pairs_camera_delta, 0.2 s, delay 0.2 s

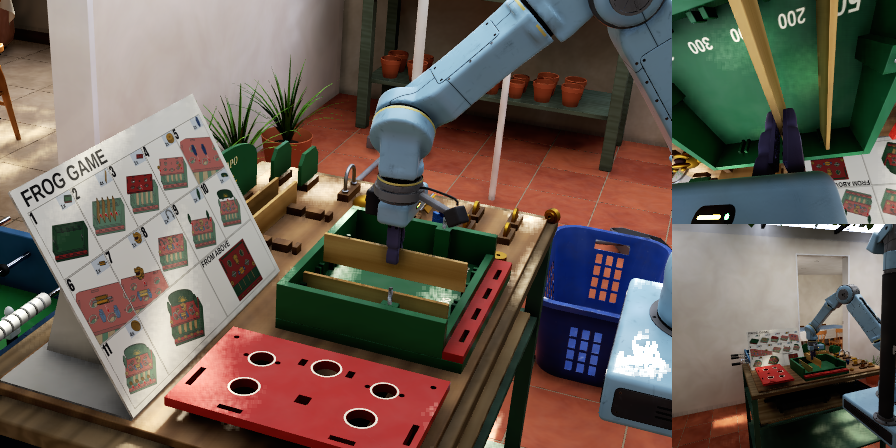R 82 42 1413, -5 91 42, -37 37 -85, 5. Camera 730, 5 -91 -42

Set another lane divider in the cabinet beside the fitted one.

position x=-8 y=+5 z=+6 rotation rx=+0.0 ry=-0.4 rz=-0.2 grip=-5
